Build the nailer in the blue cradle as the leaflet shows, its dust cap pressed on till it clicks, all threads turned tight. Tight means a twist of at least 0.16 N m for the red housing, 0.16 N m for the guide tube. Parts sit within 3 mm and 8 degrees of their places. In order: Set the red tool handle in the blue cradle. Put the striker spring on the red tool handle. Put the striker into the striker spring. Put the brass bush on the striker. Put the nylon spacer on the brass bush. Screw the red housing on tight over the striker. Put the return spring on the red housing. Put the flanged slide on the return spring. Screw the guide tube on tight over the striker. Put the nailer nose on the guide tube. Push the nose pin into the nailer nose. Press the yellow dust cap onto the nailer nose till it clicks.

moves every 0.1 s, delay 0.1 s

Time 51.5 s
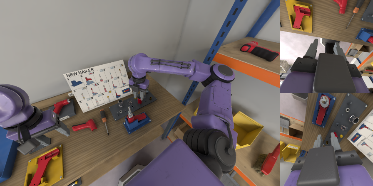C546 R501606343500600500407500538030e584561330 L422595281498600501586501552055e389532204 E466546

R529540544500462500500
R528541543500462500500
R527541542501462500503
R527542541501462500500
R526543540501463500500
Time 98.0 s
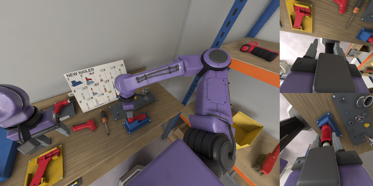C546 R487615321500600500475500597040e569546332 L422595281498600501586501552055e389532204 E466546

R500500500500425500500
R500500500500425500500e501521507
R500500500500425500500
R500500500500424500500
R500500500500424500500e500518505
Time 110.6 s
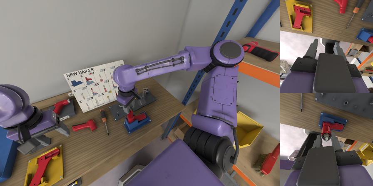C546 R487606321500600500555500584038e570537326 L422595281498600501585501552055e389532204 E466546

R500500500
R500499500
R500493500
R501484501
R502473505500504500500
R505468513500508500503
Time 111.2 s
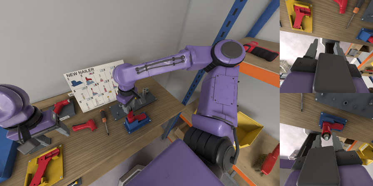C546 R487604321500600500555500584038e570536326 L422595281498600501586501552055e389532204 E466546

R511477529500514500500e512499494
R517493545500519500500e515509500
R521510556500522499500e515516504
R522520559500523499500e513518506
R522526558500523499500
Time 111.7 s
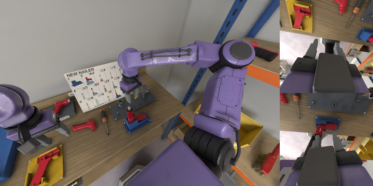C546 R492597334500600500570500571041e576537324 L422595281498600501586501552055e389532205 E466546

R521529556501523500500
R521531556501523500500
R521533555501523500500
R521534556501523500500e499516509
R521534555501523500500e496516510
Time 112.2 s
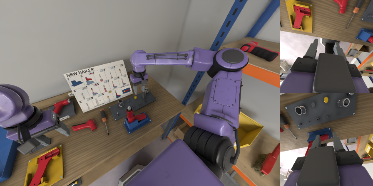C546 R501609358500600499590500543041e578543327 L422595281498600501586501552055e389532205 E466546

R520533553501523500500e493516511
R519531550501522500500
R515526540501517500500
R510518529501512500500
R505510516
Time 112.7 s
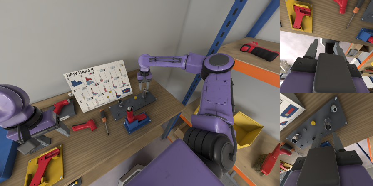C546 R509621378500600499599500515041e575549331 L422595281498600501585501552055e389532204 E466546

R502504507501503500500
hold
hold
hold
R499505499
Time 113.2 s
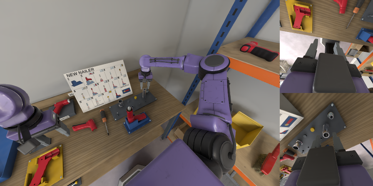C546 R511625384500600500600500507041e574550332 L422595281498600501585501552055e389532205 E466546

R499512499
R499523499
R500529499
R500528500e497511505
R500522500
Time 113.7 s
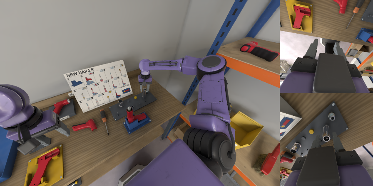C546 R511632384500600500600500507041e573552333 L422595281498600501586501552055e389532204 E466546

R500513500
R500506500500500500460
R500502499500500500460
R500500500500500500460
hold
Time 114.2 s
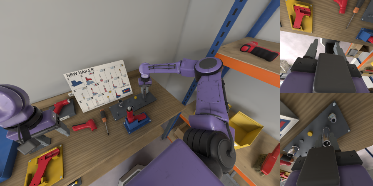C546 R511637384500600500600500507026e572554334 L422595281498600501585501552055e389532205 E466546

R500499500
R500493500500498500500
R499484499500494500500
R497468493500484500500
R495455486500473500500
R492447477500464500500e514490491
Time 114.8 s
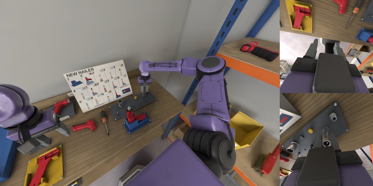C546 R510631382500600500599500517026e573553333 L422595281498600501585501552055e389532204 E466546

R489446470500460500500
R486448463500458500500
R485450460500458500500
R484453457500458499500
R483455455500458499500e502489493
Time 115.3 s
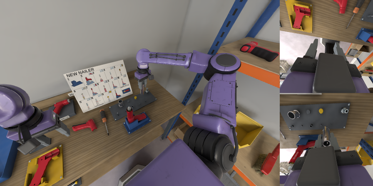C546 R505609369500600501573500569026e579548329 L422595281498600501585501552055e389532204 E466546

R482458452499458499500e500490495
R482460451499457500500
R481462449499457500500
R481464448500457500500
R480466446500458500500
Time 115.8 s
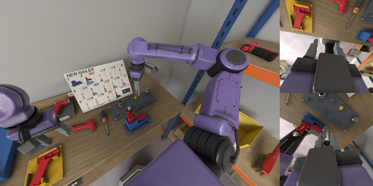C546 R498592349500600500519500598026e579543326 L422595281498600501585501552055e389532204 E466546

R480469445500458500500
R480475445499459500500e484487498
R481482447499461500500e483489500
R484492458499469500500e485494502
R489500470500478500500e489497503
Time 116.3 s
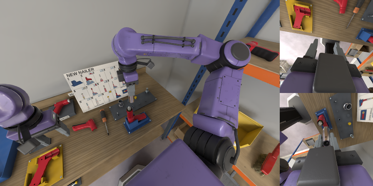C546 R489581327500600500461500592026e574536325 L422595281498600501586501552055e389532205 E466546

R494504484500488500500
hold
hold
hold
hold
hold
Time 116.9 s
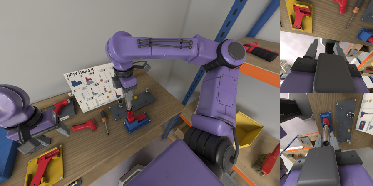C546 R487582321500600500447500585026e571536326 L422595281498600501586501552055e389532204 E466546

R500502500
R500504500
R500506500
R500507500
R500507500
R500507500
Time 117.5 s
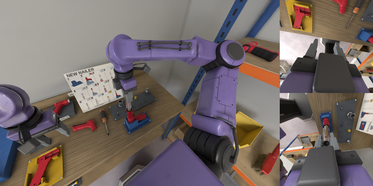C546 R487584321500600500448500585026e571537326 L422595281498600501585501552055e389532204 E466546

R500506500
R500506500
R500506500
R500507499
R500507499
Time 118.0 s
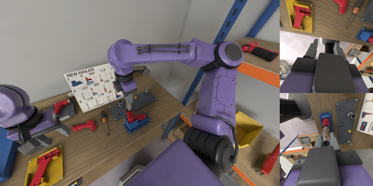C546 R487587321500600500448500585026e571538327 L422595281498600501585501552055e389532204 E466546

R500507499
R500506500
R500506500
R501506500
R501507500
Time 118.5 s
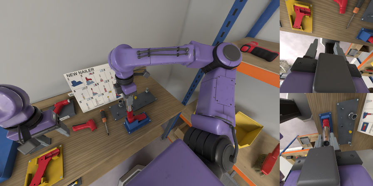C546 R487590321500600500448500585026e571539327 L422595281498600501585501552055e389532204 E466546

R500507500
R500507500
R500506499
R500506500
R500506500
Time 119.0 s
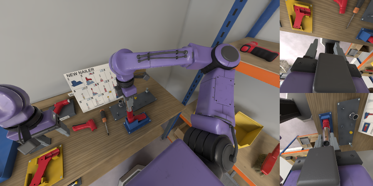C546 R487593321500600500448500585026e571540328 L422595281498600501585501552055e389532204 E466546

R500504500500499500500
hold
hold
hold
R500500499500500500514
hold
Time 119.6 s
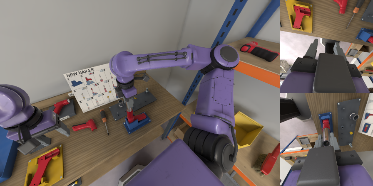C546 R487595321500600500447500585026e571541328 L422595281498600501585501552055e389532204 E466546

hold
R500500500
R500497500
R500489500
R500476500500498500500e499494496
R500459501500493500500e498488493
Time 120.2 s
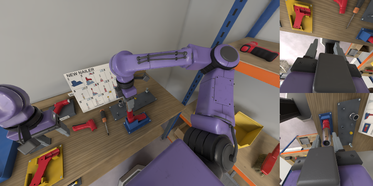C546 R487594321500600500447500585040e571540328 L422595281498600501586501552055e389532204 E466546

R496451507500487500503e493487494
R490453518500479500500e486488497
R483474529500474500500e480499506
R478504538500470499500e477513515
R477532541500470499503e477526521
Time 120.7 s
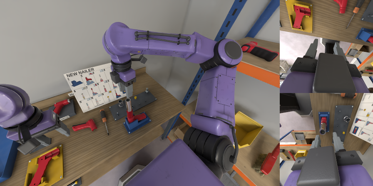C546 R484577326499600500430499572043e567536327 L422595281498600501585501552055e389532205 E466546

R478548540500469500500e480535523
R480555537500470501500e483538521
R482557533501469501500e484540519
R483559532501469500503e484539516
R483559531501469500500e483540514
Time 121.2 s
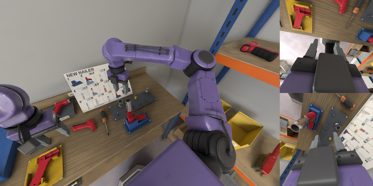C546 R476594342500600499406500535046e559549335 L422595281498600501586501552055e389532204 E466546

R483561530501470500500e483541512
R483561529501470501500
R484561528500470501500
R485559527500470501500
R487553523501474500500
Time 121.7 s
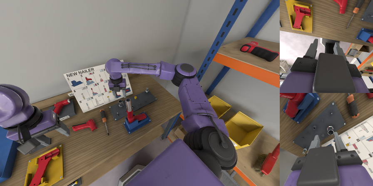C546 R468618354500600500400500491049e551565340 L422595281498600501585501552055e389532204 E466546

R490542518501480500500
R494528512501487501500e493519501
R497515506501493501500e496513499
hold
hold
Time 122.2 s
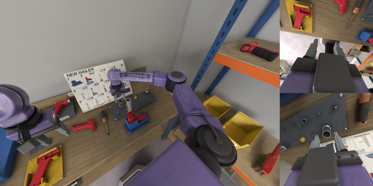C546 R464635362500600500407500463049e546575341 L422595281498600501586501552055e389532204 E466546

hold
hold
R500506500
R500512500
R500523500
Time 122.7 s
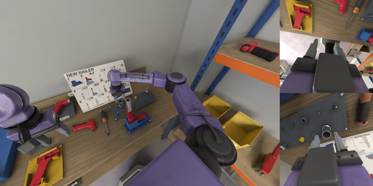C546 R464636362500600500407500463049e546576341 L422595281498600501586501552055e389532205 E466546

R499529500
R500529500
R500522499
R500512500
R500506499
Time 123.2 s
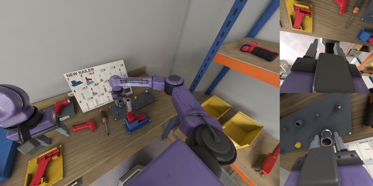C546 R464646362500600500407500463049e545580341 L422595281498600501586501552055e389532204 E466546

R500502500
hold
hold
R500500500500500500460
R500500500500500500460
R500500500500500500462
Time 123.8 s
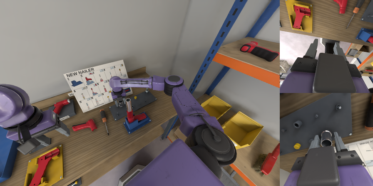C546 R464648362500600500407500463049e545580341 L422595281498600501585501552055e389532204 E466546

hold
R500495500500499500500
R500488500500497500500e503497500
R501475499500493500500e502492501
R501461498500487500500e503488501
R502450496500481500500e506483501
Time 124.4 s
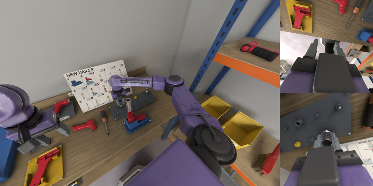C546 R464644362500600500408500460032e545579341 L422595281498600501586501552055e389532204 E466546

R503445494500478500500
R505444492500477500500
R506444489500477500500
R508445487499477499500e506479499
R509446483499477499500
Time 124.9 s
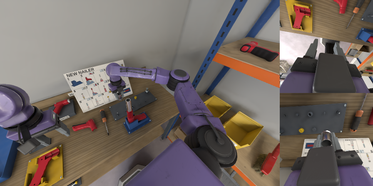C546 R466622359499600501425500434032e548571341 L422595281498600501586501552055e389532204 E466546

R511448480499477499500
R512449478500477500500
R514451475500477500500
R515452473500477500500
R517455470500477499500e513480494
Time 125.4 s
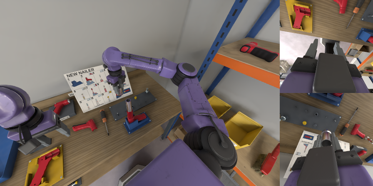C546 R470601351499600500451500413032e552562340 L422596281498600501586501552055e389532205 E466546

R519457467499477499500e513482494
R521461464499477499500
R522464461499476500500
R524471458500477500500
R525478456500477499500
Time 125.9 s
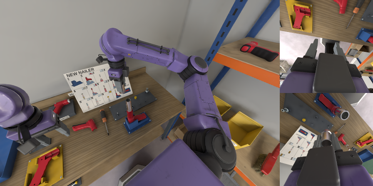C546 R478582337499600500483500401032e558554337 L422595281498600501586501552055e389532204 E466546

R523488459500480499500
R518499468499484499500
R511505480499489499500
R505506490
R502503497499498500500
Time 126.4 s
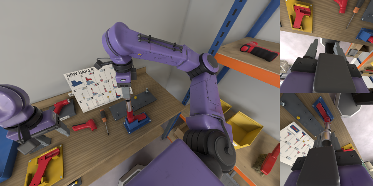C546 R487578322500600501511501401032e565551335 L422595281498600501586501552055e389532205 E466546

hold
hold
hold
R499507499
R499516499
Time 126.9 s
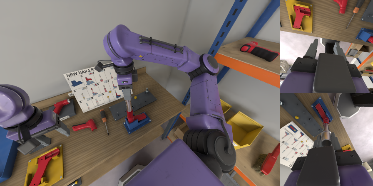C546 R487579321500600500512500401032e565551335 L422595281498600501585501552055e389532205 E466546

R499527499e501520506
R500534500
R500539500
R500538500
R500532500
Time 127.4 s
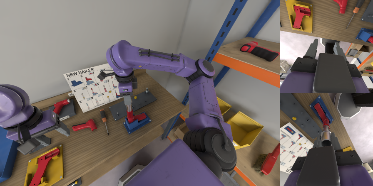C546 R487589321500600500512500401032e566559337 L422595281498600501586501552055e389532204 E466546

R500524499
R500518499
R500514500
R500509500
hold
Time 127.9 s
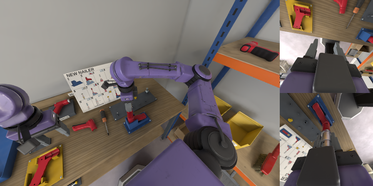C546 R487600321500600500512500401032e567565338 L422595281498600501585501552055e389532204 E466546

hold
hold
hold
R500500500500525500500
R500500500500549500500e503488497
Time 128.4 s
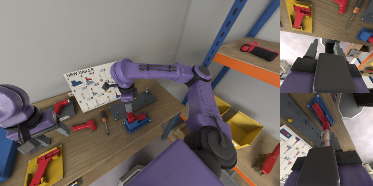C546 R487601321500600500512500401032e567565338 L422595281498600501586501552055e389532204 E466546

R500500499500569500500
R500500499500574500500
R500500499500575500500e504482495
R500500499500576500500
R500500499500576500500
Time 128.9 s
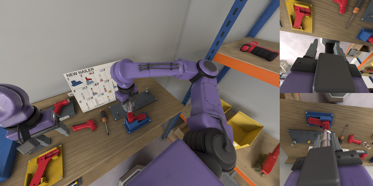C546 R487601321500600501424500435032e569558336 L422595281498600501586501552055e389532204 E466546

R500500499499576500500e502482494
R500500499499575500500
R499500499499575500500
R499500499499575500500e501480492
R499500499500576500500
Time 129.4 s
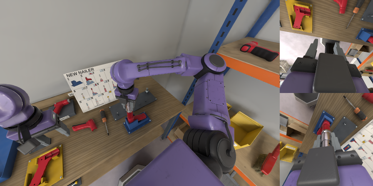C546 R487601321500600501404500529032e570550333 L422595281498600501585501552055e389532204 E466546

R499500499500576500500e501481491
R499500499500576501500
R499500500500576501500
R500500500500575501500e501479488
R499500500500575501500
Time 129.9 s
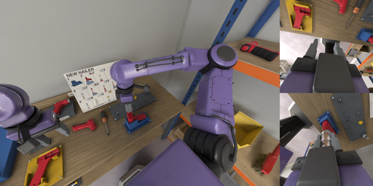C546 R487601321501600501496499600032e570540329 L422595281498600501585501552055e389532204 E466546

R499500500500575501500e499479486
R499500500500576501500
R499500500500576501500e498477482
R500500500500576501500
R500500500500575501500e495474478
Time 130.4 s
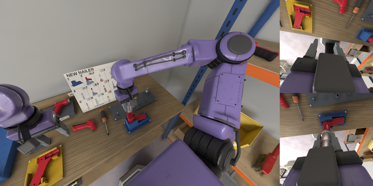C546 R487601321501600500588499548032e569530322 L422595281498600501585501552055e389532205 E466546

R500500500500575501500
R499500500500575500500e490472473
R499500500500575500500
R500500500500571500500e487475469
R500500500500551500500
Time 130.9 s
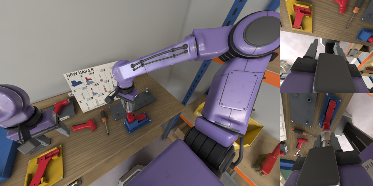C546 R487602321500600500582500443032e565519311 L422595281498600501585501552055e389532205 E466546

R500500500500527500500
hold
hold
hold
R500500500500500500510
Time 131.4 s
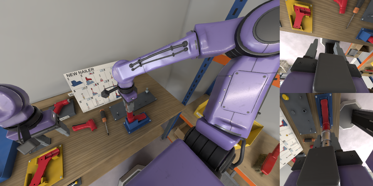C546 R487602321500600500558500419032e563514305 L422595281498600501586501552055e389532204 E466546

R500500500500500500507
hold
hold
R500500500500496500500
R500500499500475500500
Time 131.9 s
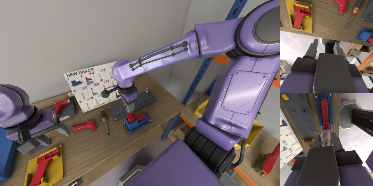C546 R487602321500600499558500419039e563514305 L422595281498600501586501552055e389532204 E466546

R500500499500451500500e511519524
R500501499500433500500
R500501501500426500500e514531534
R500501501500425500500
R500500500500425500500e510531528
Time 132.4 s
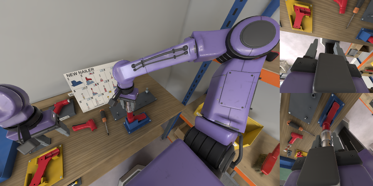C546 R487602321500600500599500483039e566521314 L422595281498600501585501552055e389532204 E466546

R500500500500425500500
R500500500500425500500e507529523
R500500500500425500500
R500500500500425500500e504527519
R500500500500425500500
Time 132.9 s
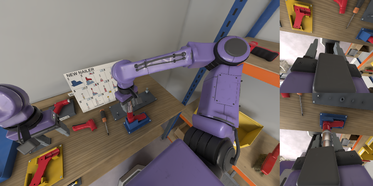C546 R487602321500600500559500581039e570533324 L422595281498600501586501552055e389532204 E466546

R500500500500425500500
R500500500500425500500e501523513
R500500500500424500500
R500500500500424500500
R500500500500424500500e499522510
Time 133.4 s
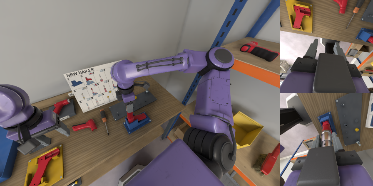C546 R487602321500600500454500589039e570544330 L422595281498600501586501552055e389532204 E466546

R500500500500425500500
R500500499500425500500
R500500500500425500500e498520508
R500500500500425500500
R500500500500425500500
